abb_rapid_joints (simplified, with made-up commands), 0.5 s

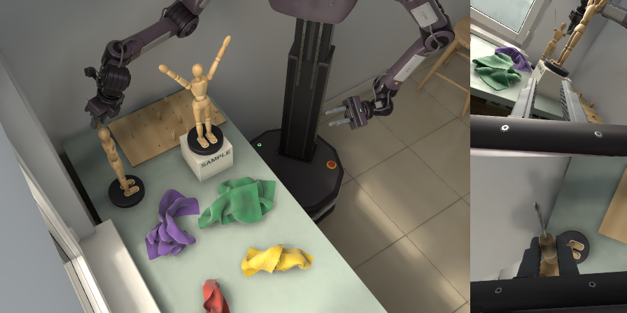R joints 29 31 5 71 -45 -86 -46, 592 -514 1080, 19 -42 -89, -94 20 -29, 18. L joints -21 38 -65 65 56 66 -108, 193 150 911, 64 -76 12, -72 -54 43, 30. Torso joints 933. Base. Camera 1319 219 2207, -54 -21 -82, -34 94 -2
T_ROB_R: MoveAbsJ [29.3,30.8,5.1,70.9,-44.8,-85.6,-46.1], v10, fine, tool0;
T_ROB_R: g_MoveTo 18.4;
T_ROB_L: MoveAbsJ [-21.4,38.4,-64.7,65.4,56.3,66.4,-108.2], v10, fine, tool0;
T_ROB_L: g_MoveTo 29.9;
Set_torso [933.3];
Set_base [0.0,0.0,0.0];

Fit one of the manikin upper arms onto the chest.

T_ROB_R: MoveAbsJ [29.4,31.1,2.6,69.7,-43.3,-83.9,-45.5], v30, fine, tool0;
T_ROB_R: g_MoveTo 11.1;
